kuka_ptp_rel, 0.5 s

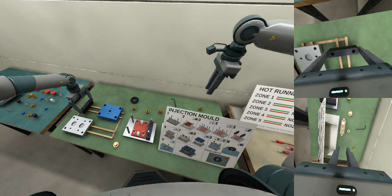R joints 118 67 -103 123 -74 95 -15, 472 -363 1198, 0 0 -100, 94 -33 0, 28. L joints 92 47 -121 75 -81 62 -84, 672 436 911, 0 0 -100, 94 -33 0, 128. Torso joints 819. Base. Camera 135 -8 1543, 67 -7 -74, -10 -100 0

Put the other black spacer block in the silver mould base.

L: PTP_REL {A1 -0.55, A2 -0.28, A3 0.13, A4 -0.65, A5 0.09, A6 -0.21, A7 -0.31}
L: GRIP(88.0)
